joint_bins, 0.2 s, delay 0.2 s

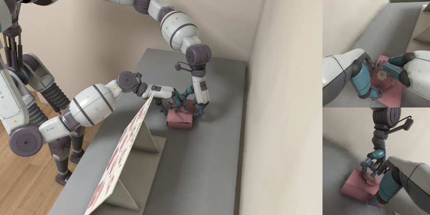R joints 45 24 -47 108 -16 -62 56, 748 -19 62, 49 3 -87, 87 5 49, 58, tips 22 4 153, 21 112 154, 8 54 93. L joints 94 25 -89 69 84 -61 12, 803 23 49, -38 5 -93, -76 56 34, 39, tips 22 -17 144, 22 -99 146, 8 -55 93. Torso joints 499. Base. Camera 956 -832 886, -23 68 -69, 95 30 -2

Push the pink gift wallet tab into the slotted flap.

128 128 128 128 128 128 128 123 127 127 128 128 128 128 128 128 128 128 126 129 124 129 128 125 85 128 128 128 128 127 128 128 128 128 128 128 128 128
